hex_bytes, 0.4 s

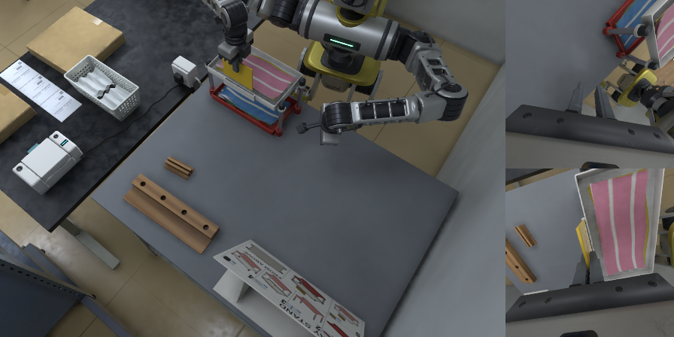R -55 960 845, -1 100 0, 61 0 79, 3. L 210 1003 633, 1 93 38, 3 -38 93, 21. Base. Camera 1236, -1 89 45, 100 1 0

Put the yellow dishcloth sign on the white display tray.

7F380684B800800800FF6800800800800800800D03800800800
